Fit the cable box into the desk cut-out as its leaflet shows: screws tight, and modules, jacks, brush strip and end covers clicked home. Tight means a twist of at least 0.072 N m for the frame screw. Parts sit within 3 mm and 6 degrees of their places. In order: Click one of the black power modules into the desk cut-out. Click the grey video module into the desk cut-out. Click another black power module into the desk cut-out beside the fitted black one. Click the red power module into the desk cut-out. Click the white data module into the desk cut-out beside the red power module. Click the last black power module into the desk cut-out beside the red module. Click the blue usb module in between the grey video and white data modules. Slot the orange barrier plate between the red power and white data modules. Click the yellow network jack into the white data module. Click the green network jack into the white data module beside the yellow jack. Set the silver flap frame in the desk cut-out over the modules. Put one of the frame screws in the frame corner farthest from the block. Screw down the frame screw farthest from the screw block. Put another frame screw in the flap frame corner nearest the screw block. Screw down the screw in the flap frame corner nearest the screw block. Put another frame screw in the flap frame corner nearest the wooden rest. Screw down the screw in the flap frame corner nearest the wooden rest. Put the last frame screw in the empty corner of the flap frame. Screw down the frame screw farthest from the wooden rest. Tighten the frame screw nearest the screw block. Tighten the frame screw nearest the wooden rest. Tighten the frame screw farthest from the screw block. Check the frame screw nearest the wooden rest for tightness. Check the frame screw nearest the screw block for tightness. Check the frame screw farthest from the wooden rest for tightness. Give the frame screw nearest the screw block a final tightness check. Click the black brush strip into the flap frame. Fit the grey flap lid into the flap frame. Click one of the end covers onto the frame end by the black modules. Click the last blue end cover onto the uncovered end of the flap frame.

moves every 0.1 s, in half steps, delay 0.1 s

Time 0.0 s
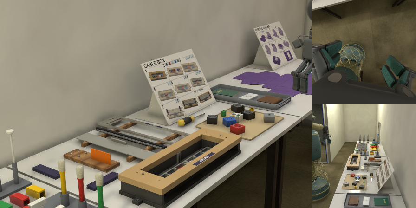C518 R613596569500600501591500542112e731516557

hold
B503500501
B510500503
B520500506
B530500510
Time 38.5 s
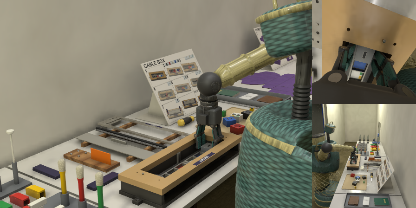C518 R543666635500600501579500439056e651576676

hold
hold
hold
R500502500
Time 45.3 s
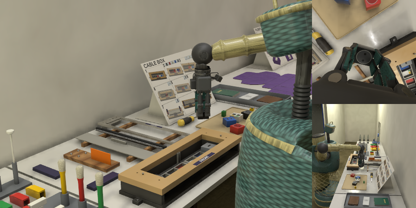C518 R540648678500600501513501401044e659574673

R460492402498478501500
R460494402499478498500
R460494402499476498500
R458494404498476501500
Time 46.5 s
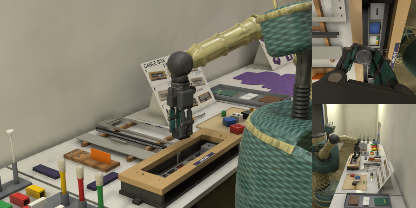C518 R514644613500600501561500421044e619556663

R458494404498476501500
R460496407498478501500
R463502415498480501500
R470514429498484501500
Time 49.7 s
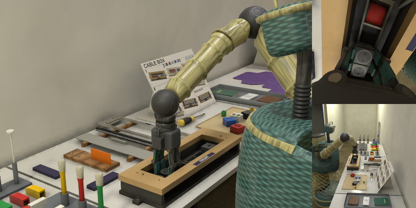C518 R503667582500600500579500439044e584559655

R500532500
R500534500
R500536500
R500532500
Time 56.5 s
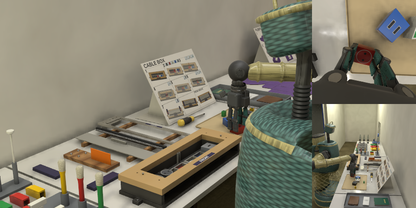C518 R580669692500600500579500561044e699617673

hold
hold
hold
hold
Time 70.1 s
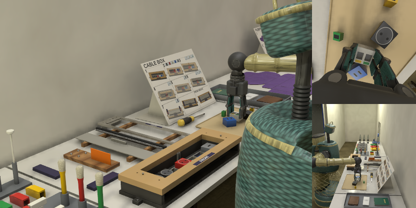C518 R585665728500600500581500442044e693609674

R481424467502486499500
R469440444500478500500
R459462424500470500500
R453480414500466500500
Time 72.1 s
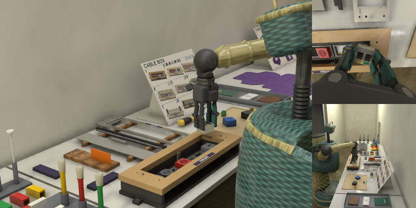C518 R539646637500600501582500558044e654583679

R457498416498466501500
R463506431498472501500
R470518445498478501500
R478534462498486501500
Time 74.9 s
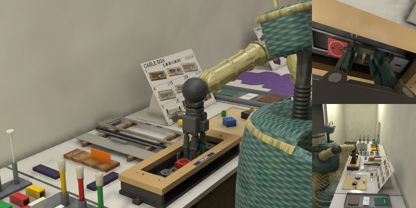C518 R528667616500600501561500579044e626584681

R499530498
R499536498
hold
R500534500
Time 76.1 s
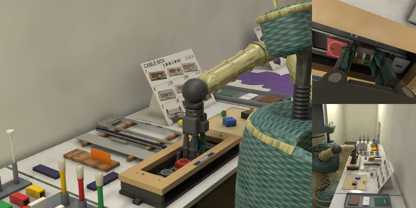C518 R528667616500600500561500579057e626584681

R500498500
hold
hold
hold
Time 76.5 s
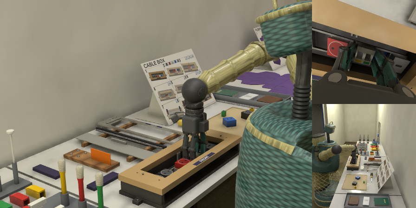C518 R528667616500600500561500579056e626584681

hold
hold
R500502500
hold
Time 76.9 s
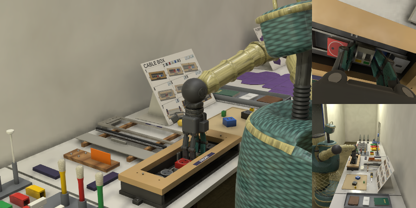C518 R528667616500600500561500579056e626584681

hold
hold
R500476500
R501452502
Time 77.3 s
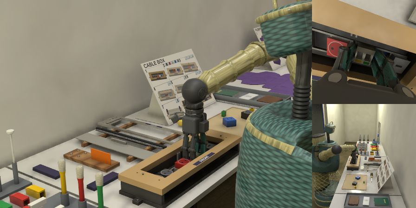C518 R528665616500600500561500579056e626583681

R504430507
R509422518500502500500
R523434540
R537458559500504500500
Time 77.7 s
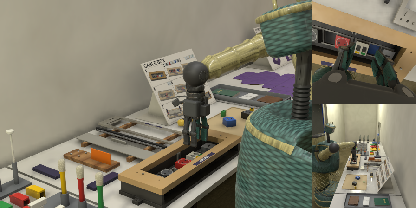C518 R530651619500600500562500579056e632579679

R547484574500506500500e584532509
R551502584500506500500
R553510587500506500500
R556512588502506499500
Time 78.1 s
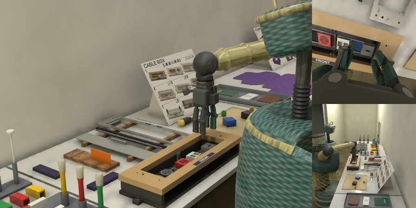C518 R542648639499600499565501576056e655587681

R553512587502506499500
R552510586502506499500
R553510587502506499500
R554510589502506499503
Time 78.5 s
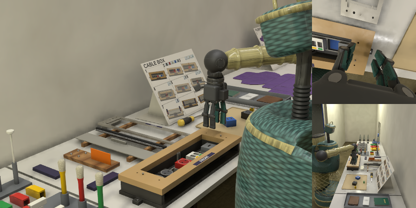C518 R554650658499600499569501573056e673596679

R553512587502506499503
R553512587502506499500
R553510587502506499500e552540489
R554510589502506499500
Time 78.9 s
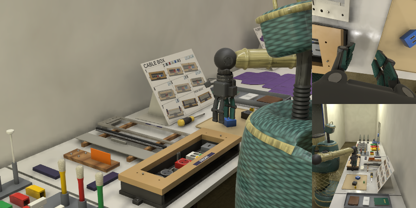C518 R564653675499600499571501570059e683602677

R554510589502506499500
R553510587502506499500
R552510586502506499500
R553512587502506499500
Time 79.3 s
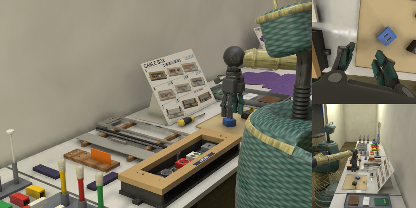C518 R577655698499600499575501566059e695611674

R552512590502506499500
R551510588502506499500
R552510586502506499500
R552510586502506499500
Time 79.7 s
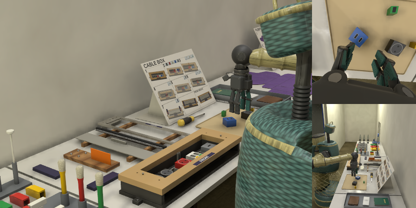C518 R589657717499600499578501563059e700615672

R546510580502506499500
R540508571502506499500e503512501
R531506554e501510502
R522508538503502498500e501506502
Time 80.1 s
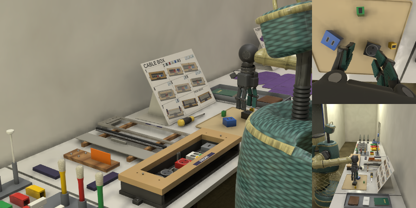C518 R598659732499600499580501560059e701617672

R511510521
R504512510502502499500
R501508502
R500502500
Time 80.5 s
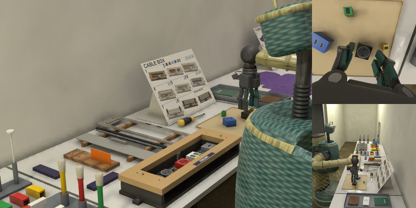C518 R600662736500600500581500559059e701618672

hold
hold
hold
hold
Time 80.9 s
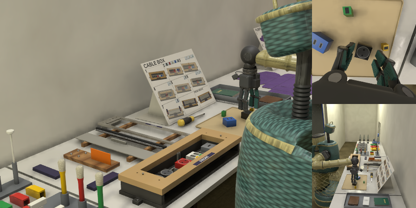C518 R600662736500600500581500559059e701618672

hold
R496498498
hold
hold
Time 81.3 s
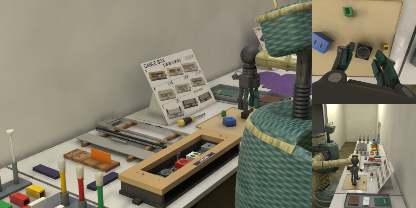C518 R600662736500600500581500559059e701618672

R500498500
hold
R499500498
R501510497
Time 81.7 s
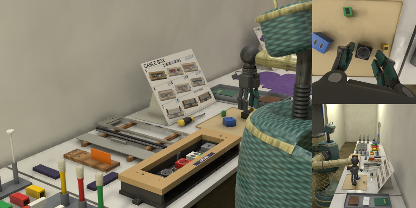C518 R600662736500600500581500559059e701618672

R501522497
R501530497
R501530497
R499520498
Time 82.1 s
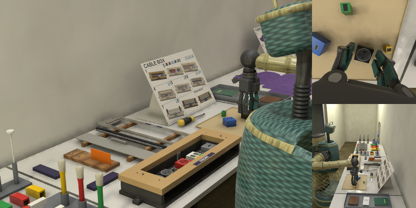C518 R600668736500600500581500559059e702619672

R497508499
hold
hold
R502498499500498500460
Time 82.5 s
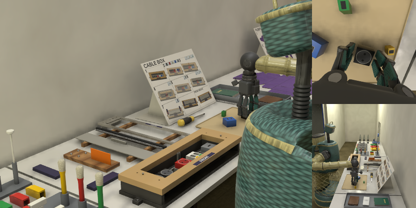C518 R600669736500600500581500559059e702620672

R500498500500498500460
R499498498500500500460
R499500498500500500460
R499500498500500500490
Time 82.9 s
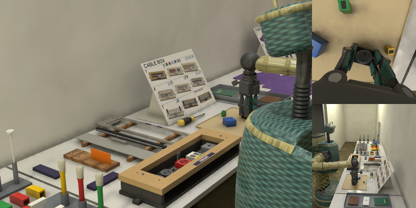C518 R600669736500600500580500559044e702620672

R499498498500500500490
R499498498500500500490
hold
hold
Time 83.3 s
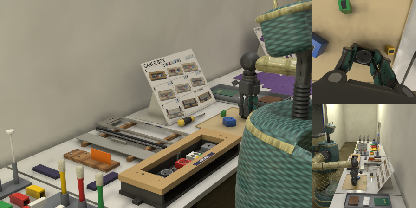C518 R600669736500600500581500559044e702620672

hold
hold
R499474498
R497448495
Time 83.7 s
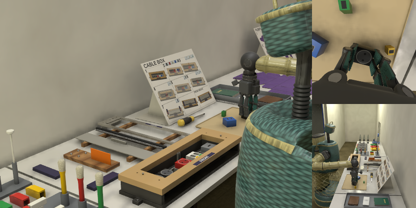C518 R600668736500600500581500559044e702620672

R488430481500504500500
R477428467500510500500
R463442445502516499500
R451464422499520498500
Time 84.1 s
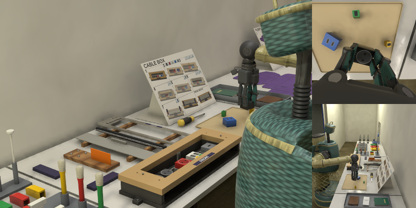C518 R597654731499600500584500555044e701615672

R443482413499522498500
R441492410500522500500e484490508
R441496407498524501500
R441498407498524501500
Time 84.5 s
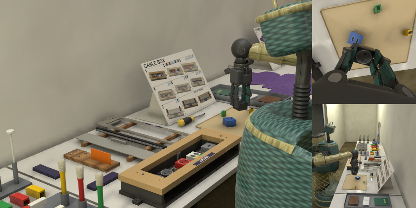C518 R583650709500600501593499538044e697611673

R440496408498524501500
R440496408498524501500
R440496408498524501500
R441496410498524501500
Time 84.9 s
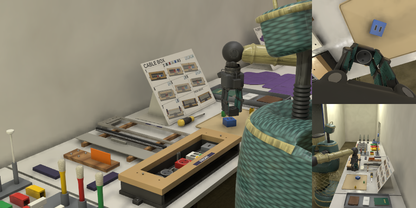C518 R570649688500600501598500520044e689604675

R441496410498522501500
R440496408498522501500e446466513
R440496408498524501500e439464512
R440496408498524501500e435460510
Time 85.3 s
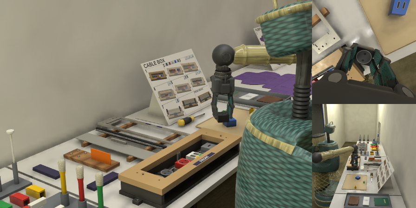C518 R558648668500600501600500503044e677596678

R441496407498524501500e432456508
R440496408500524500500e423454506
R440496408498524501500
R440496408498524501500
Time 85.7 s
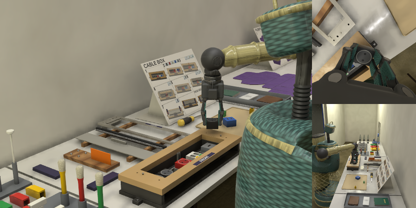C518 R545648648500600501599500484044e661585678

R441496410498524501500
R441496410498524501500
R440496408498524501500
R440496408498524501500
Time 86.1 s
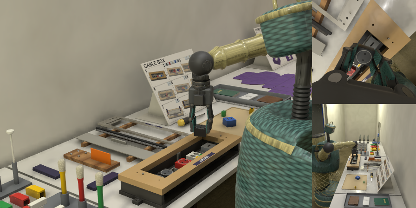C518 R532647628500600501594500466044e641573675

R440496408498524501500
R439496411498522501500
R439496411498522501500
R443496413498522501500
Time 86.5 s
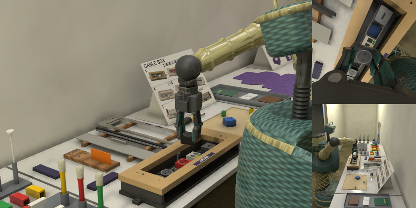C518 R520646608501600500587500450044e620562667

R451504427501520502500
R461516442499516503500
R472532459498510501500
R481546474498506501500
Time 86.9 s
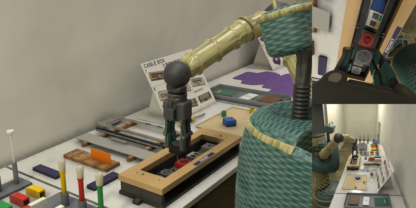C518 R511650594500600501580500440044e605556660

R489554486498504501500
R497554495
R500540500
R500524500
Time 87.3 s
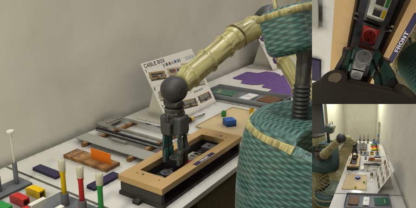C518 R510660593500600500579500439044e599559661

R502512499
hold
hold
hold
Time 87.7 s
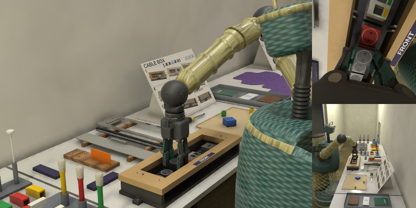C518 R510662592500600500579500439044e598560661

hold
hold
hold
hold
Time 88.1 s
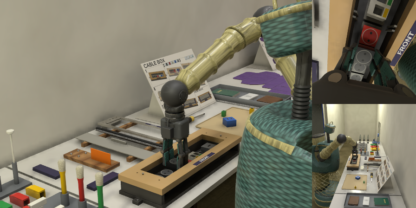C518 R510662592500600500579500439044e598560661

hold
R500500500
hold
hold
